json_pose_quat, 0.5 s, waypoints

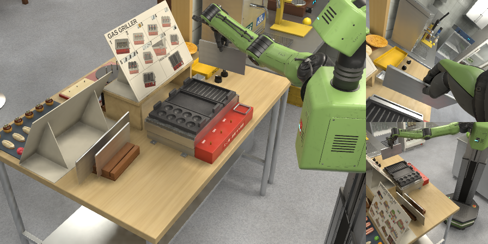R 347 -784 1107, -2 -2 -100, -54 -84 3, 0, tips 14 41 124, 24 52 125, 7 54 125, -10 43 56. Base. Camera 356 957 2008, 7 -80 -60, -100 -9 0
{"arm": {"position": [0.347, -0.784, 1.107], "rotation": [0.013, 0.960, -0.279, -0.005], "gripper": 0.000, "thumb": [0.014, 0.041, 0.124], "index": [0.024, 0.052, 0.125], "middle": [0.007, 0.054, 0.125], "ring": [-0.010, 0.043, 0.056]}, "base": [0.000, 0.000, 0.000]}

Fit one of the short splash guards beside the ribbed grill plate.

{"arm": {"position": [0.348, -0.783, 1.109], "rotation": [0.014, 0.960, -0.279, -0.005], "thumb": [0.017, 0.062, 0.115], "index": [0.021, 0.043, 0.121], "middle": [0.006, 0.044, 0.119]}, "base": [0.000, 0.000, 0.024]}
